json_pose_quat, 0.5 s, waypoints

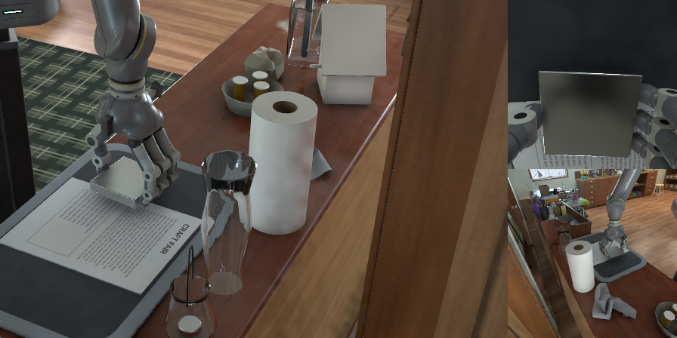R 480 237 60, -1 0 -100, 78 63 0, 93, tips 0 -63 176, 30 54 179, 0 54 179, -30 54 178. Camera 1683 -25 916, -76 32 -56, 35 93 5
{"arm": {"position": [0.480, 0.237, 0.060], "rotation": [0.002, -0.430, -0.903, 0.001], "gripper": 0.093, "thumb": [0.000, -0.063, 0.176], "index": [0.030, 0.054, 0.179], "middle": [0.000, 0.054, 0.179], "ring": [-0.030, 0.054, 0.178]}}

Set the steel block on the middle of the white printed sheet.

{"arm": {"position": [0.551, 0.177, 0.057], "rotation": [-0.003, -0.388, -0.922, -0.001], "gripper": 0.078, "thumb": [0.000, -0.029, 0.172], "index": [0.030, 0.033, 0.176], "middle": [0.000, 0.033, 0.176], "ring": [-0.030, 0.032, 0.176]}}
